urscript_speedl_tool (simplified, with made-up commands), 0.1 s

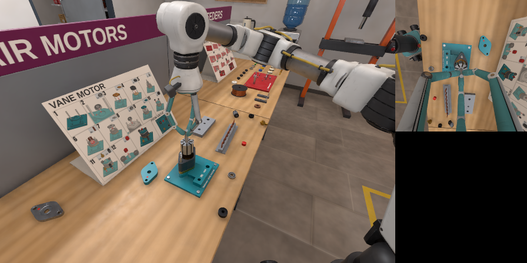R -22 347 450, 0 100 0, -60 0 80, 6, tips 0 -9 198, 8 5 199, -8 5 199. Base. Camera 1377, 2 61 79, 100 -4 0

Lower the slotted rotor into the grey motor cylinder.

speedl(in_tool([-0.002, -0.001, 0.026, -0.09, 0.06, -0.17]), a=5)
rq_move(231)
set_thumb([0.000, 0.000, 0.000])
set_index([0.000, 0.000, 0.000])
set_middle([0.000, 0.000, 0.000])
set_base([0.000, 0.000, 0.00])
